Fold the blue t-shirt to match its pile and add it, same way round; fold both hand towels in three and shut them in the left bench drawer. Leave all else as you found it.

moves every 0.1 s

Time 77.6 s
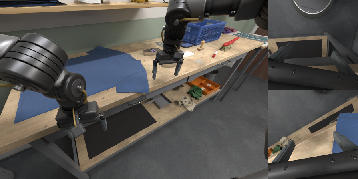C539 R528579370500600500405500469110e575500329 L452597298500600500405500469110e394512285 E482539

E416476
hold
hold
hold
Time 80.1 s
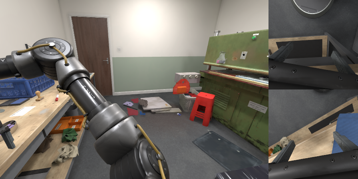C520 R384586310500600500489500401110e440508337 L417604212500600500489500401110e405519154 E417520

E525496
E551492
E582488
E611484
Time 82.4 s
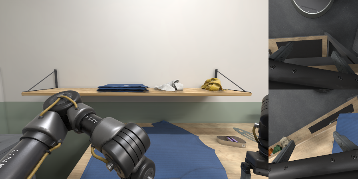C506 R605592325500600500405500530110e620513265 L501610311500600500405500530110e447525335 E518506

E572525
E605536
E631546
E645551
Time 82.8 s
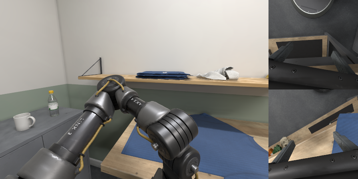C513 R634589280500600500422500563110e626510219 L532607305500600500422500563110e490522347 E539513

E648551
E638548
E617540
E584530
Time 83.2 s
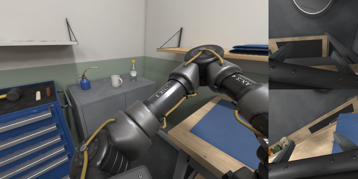C525 R641584197500600500470500595110e600505150 L571602274500600500470500595110e559517332 E573525

E549517
hold
hold
hold
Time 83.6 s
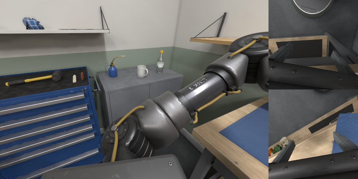C528 R634583174500600500487500599110e586504135 L578601262500600500487500599110e576516321 E583529

hold
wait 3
R500497500 L500498500
R500494500e500494500 L500494500e500494500
R500490500e500490500 L500490500e500490500
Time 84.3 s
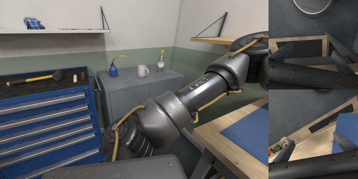C528 R634582174500600500487500599110e585504135 L578600262500600500487500599110e576515321 E583529

R499487500e501486499 L500486500e501486500
R499483500e500483500 L499484500e501483500
R500480500e500480500 L500480500e500480500
R500477500e499479501 L500477500e499478500
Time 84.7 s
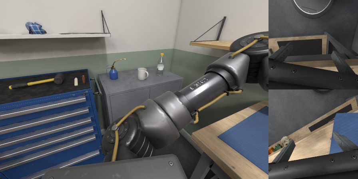C528 R634583174500600500487500599110e585504135 L578601262500600500487500599110e576515321 E583529

R500473500e499477501 L500473500e498475501
R500474500e499477501 L499475500e499476501
R500477500e500477501 L499477500e500478500
R500478500e500478501 L500477500e500478500
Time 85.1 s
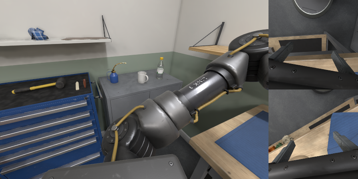C528 R634581174500600500487500599110e585503135 L578599262500600500487500599110e575515321 E583529

R500479500e500479500 L500479500e500479500
R500480500e500480500 L500480500e500480500
R499480500e500480500 L500480500e501480500
R499479501e500479500 L500479500e500479500
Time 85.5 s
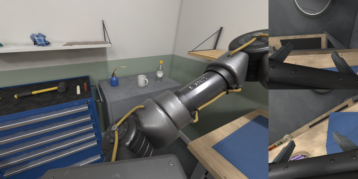C528 R634581174500600500487500599110e585503135 L578599262500600500487500599110e575514321 E583529

R500479500e500479500 L500479500e500479500
R500480500e500479500 L499480500e500479500
R500479500e500479500 L499479500e500479500
R500478500e500479500 L500479500e500479500
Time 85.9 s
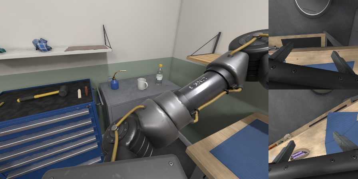C528 R634581174500600500487500599110e585503135 L577599262500600500487500599110e575514321 E583529

R500479500e500479500 L500479500e500479500
R500480500e500480500 L500480500e500480500
R500480500e500480500 L500479500e500480500
R500480500e500480500 L500480500e500480500
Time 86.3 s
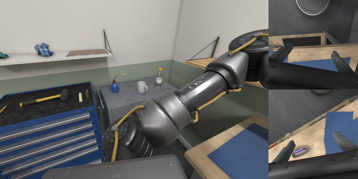C528 R634581174500600500487500599110e585503135 L578599262500600500487500599110e575514321 E583529

R499479500e500479500 L500480500e500479500
R499479500e500480500 L500480500e500480500
R500480500e500480500 L499480500e500480500
R500480500e501480500 L499480500e500480500
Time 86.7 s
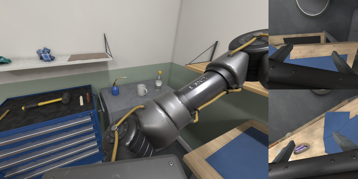C528 R634581174500600500487500599110e585503135 L578599262500600500487500599110e575514321 E583529

R500480500e501479500 L500480500e501480500
R500479500e500479500 L500479500e501479500
R500477500e500478500 L500477500e500478500
R500479501e500479500 L500479500e500479500
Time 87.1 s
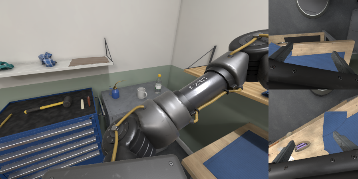C528 R634581174500600500487500599110e585503135 L578599262500600500487500599110e575514321 E583529

R499480500e500479500 L500479500e500479500
R500479500e500479500 L500479500e500479500
R500479500e500479500 L500479500e500479500
R500479500e500479500 L500479500e500479500
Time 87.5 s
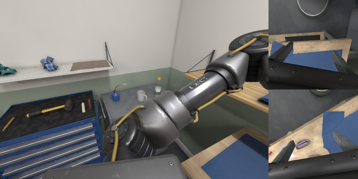C528 R634581174500600500487500599110e585503135 L578599262500600500487500599110e575515321 E583529

R500478500e500478500 L500478500e500478500
R500477500e500478500 L499478500e500478500
R499478500e500478500 L499478500e500478500
R499478500e500478500 L500478500e500478500
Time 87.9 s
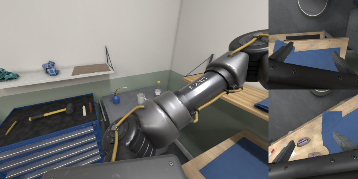C528 R634581174500600500487500599110e585503135 L578599262500600500487500599110e575514321 E583529

R500479500e500479500 L500479500e500479500
R500481500e501480500 L500481500e501481500
R500484500e502482499 L500484500e502483500
R500487500e502485498 L500488500e502486499
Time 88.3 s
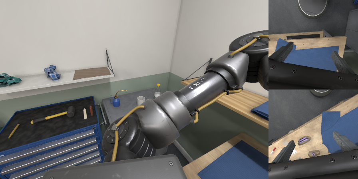C528 R634582174500600500487500599110e585504135 L578600262500600500487500599110e576515321 E583529

R500491500e501490499 L500492500e501490500
Re500495500 L500495500e500495500
R500498500
hold
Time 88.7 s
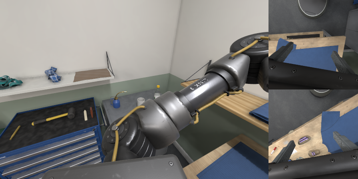C528 R634583174500600500487500599110e586504135 L578601262500600500487500599110e576516321 E583529

hold
hold
E493501
E472504
E441508
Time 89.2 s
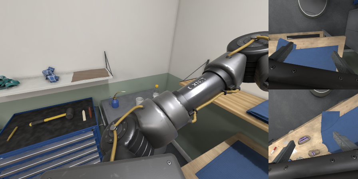C529 R635583178500600500484500599110e588504138 L577601264500600500484500599110e573516323 E581529

E408512
E379515
E359518
E351519
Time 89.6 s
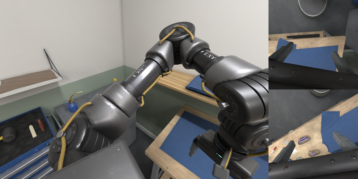C532 R643581242500600500442500582110e619503185 L553599294500600500443500582110e524514346 E556532

E355519
E372516
E399513
E435508
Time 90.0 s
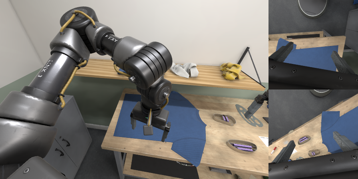C536 R613580318500600500407500538110e623501256 L509598312500600500407500538110e456513340 E523536

hold
hold
hold
hold
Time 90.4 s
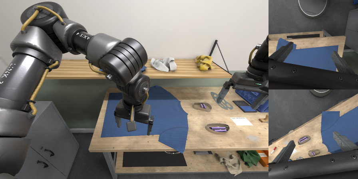C537 R602579330500600500404500527110e619501271 L499598313500600500404500527110e443512335 E516537

hold
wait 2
B504500506
B512500521
R499501502 L499500502 B522501539
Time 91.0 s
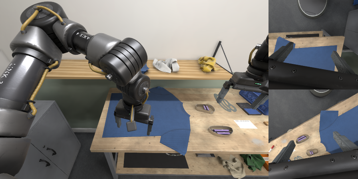C537 R601579331500600501404500527110e619501270 L499597313500600501404500527110e444512336 E516537

R498502506 L498502505 B531502554
R497502508 B536502562
R497501507 L497502506 B538502563
B536502560
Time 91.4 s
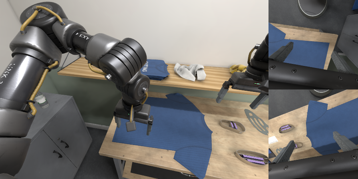C537 R601580330500600499404500526110e619501265 L498598313500600500404500527110e445512332 E516537

B528501549
B519501533
L501498493 B508500515
R502498493 L502498494
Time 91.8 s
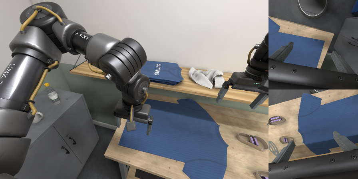C537 R601579330500600499404501526110e619501270 L499598313500600500404500527110e444512334 E516537

hold
hold
hold
hold
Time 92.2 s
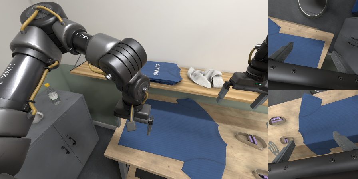C537 R601579330500600500404500527110e618501271 L499597313500600500404500527110e443512335 E516537

hold
hold
hold
hold
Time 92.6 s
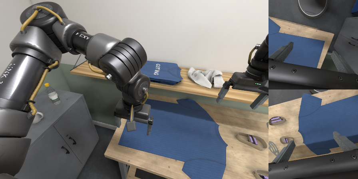C537 R601579330500600500404500527110e619501271 L499597313500600500404500527110e443512335 E516537

hold
R499507497500496500460 L498506503500496500460
R498515493500492500460 L495512506500492500460e498502501
R497524487500488500460 L493518508500488500460e496502501
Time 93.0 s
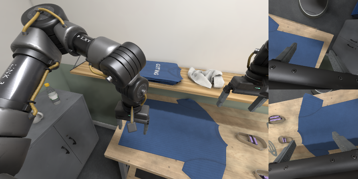C537 R601583328500600500402500519098e621502270 L498601314500600500402500519083e443513335 E516537

R497529483500484500460 L493522509500484500460e495508504
R497533481500482500460 L492525509500482500500
R497533482500482500500 L491526510500482500500
R496533483500483500500 L491526511500483500500
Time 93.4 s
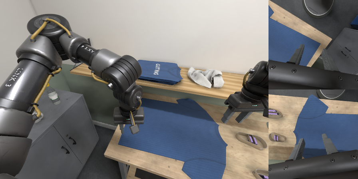C537 R600597321501600500400501494051e626507269 L494611318500600500400500494051e441519338 E516537

R496533482500482500500 L491526511500482500500
R496533481500482501500e515521499 L491526511500482500500
R497532482500482501500e515523500 L492525510501483500500
R497532482500483500500 L492525510501482500500
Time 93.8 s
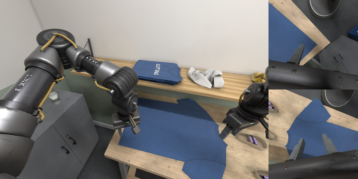C537 R598611313500600500405500468051e633516268 L491622323500600500405500469051e438528341 E516537

R497533481500483500500 L491526510501482500500
R496533481500482500500 L491527511500482499500
R496533482500482500500e511529502 L491526511500482499500
R497533482500482500500e510530502 L490526511500482500500
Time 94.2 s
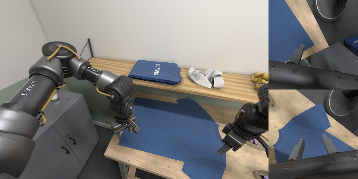C537 R597625305500600500416500445051e637526269 L487633327500600500417500445051e435538343 E516537

R497533482500482500500 L491525511501483500500
R498533482500483500500 L492525510501483500500
R497533481500483500500e508532501 L492525510500482500500
R496533481500482500500e508534500 L491526510500482500500
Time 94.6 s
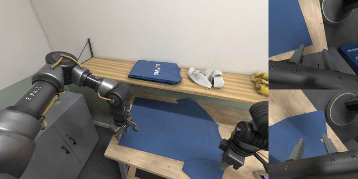C537 R596639298500600500433500426051e640537270 L483644332500600500433500426051e431547345 E516537

R496533482500482500500 L491526511500482500500
R496533482500482500500 L491526511500482500500
R497532482500483500500 L491525510500483500500
R497533481500483500500e505533496 L491525510501483500500e495512501
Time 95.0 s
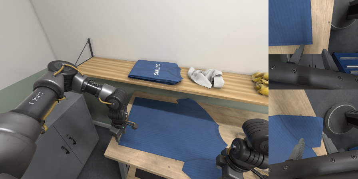C537 R595653290500600500454500411051e642549270 L479655336500600499454499411051e427555344 E516537

R497532482500483500500e505534494 L492525510501483500500e490522498
R498526485500486500500 L494520508501486500500e490523498
R498518490500490500500 L495515506500490500500e493516498
R498510495500494500500 L497508504500495500500e497504500
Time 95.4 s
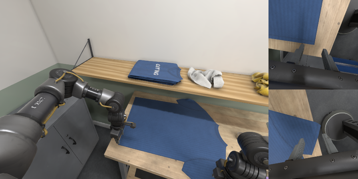C537 R594663285500600499472500404051e643561269 L477663339500600500472500404051e425564344 E516537

R499503498
hold
hold
L500500499
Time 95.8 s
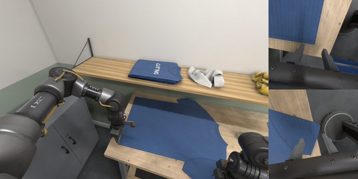C537 R594662285500600500473500404051e643560269 L477662339500600500472500404051e425562344 E516537

hold
E492505
E471516
E447528
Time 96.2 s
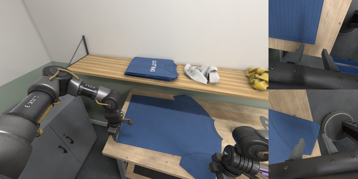C539 R590661291500600500478500402051e640560278 L470661338500600500478500403051e418561339 E513539

E435534
E446529
hold
hold
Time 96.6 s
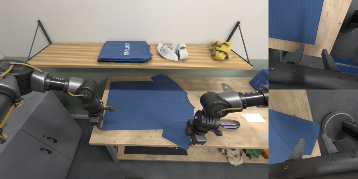C545 R575659309500600500499500400051e626557307 L448659330500600500499500400051e396559321 E500546

hold
hold
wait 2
R500500500501500500505 L500500500500499500503
R501502499503499501500 L500501501
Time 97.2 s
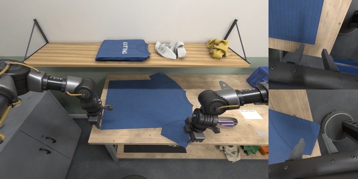C546 R574659310500600500500500400051e626557309 L447659330500600500500500400052e395559320 E500546

R501504497506498501500 L500503501
R502506495511497501500 L501504501
R502508493514496502500 L501506502500499500500
R502509492515495502500 L501507502
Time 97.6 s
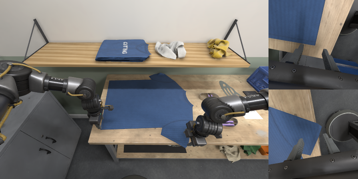C546 R575661308498599514504514401056e630562305 L447661331500600500501500400054e396560320 E500546

R502508492516495502500 L501507502500499500500
R501508493516495503500 L501506502
R501508493515495503500 L501506502501499500500
R501506493514496502500 L501505501
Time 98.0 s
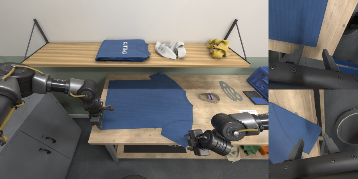C546 R575665305492594534510535407056e640572291 L447663332500600500502500400054e397562320 E500546

R500505493512496502500 L501505501500499500500
R500503495511496502500 L501504501
R501502497510497502500 L500504502
R503502498511497501500 L500504501500499500500
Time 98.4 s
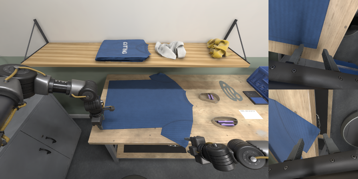C546 R575667303489587547514548414056e650583267 L447665332500600500503500400054e397564320 E500546

R504503499511497501500 L500505501
R505504498513496501500 L501505502
R504505497516496502500 L501506503500499500500
R504505496515496502500 L501506502
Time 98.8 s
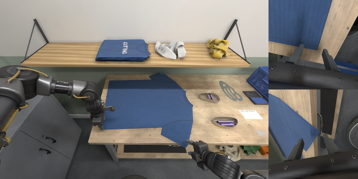C546 R577669301484579560517562423056e650593252 L448667333500600500505500400054e398565320 E500546

R503503497512497501500 L500504501
R500502500508498500500 L500504501
R499504502 L499505501
R498506506 L499507500
